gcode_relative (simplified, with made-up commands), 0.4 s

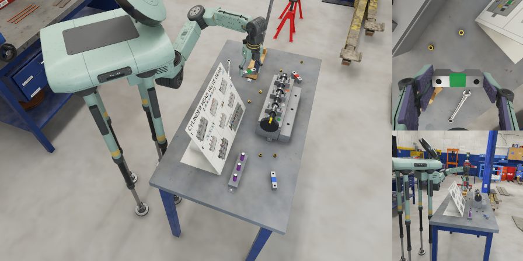R 615 -90 162, -1 0 -100, -100 5 1, 75. Base. Camera -32 -994 1107, 22 56 -80, 92 -39 -3

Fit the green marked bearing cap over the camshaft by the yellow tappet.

G91 G1 X67.7 Y-53.6 Z47.4 A0.1 B0.2 C-20.8 S66.2
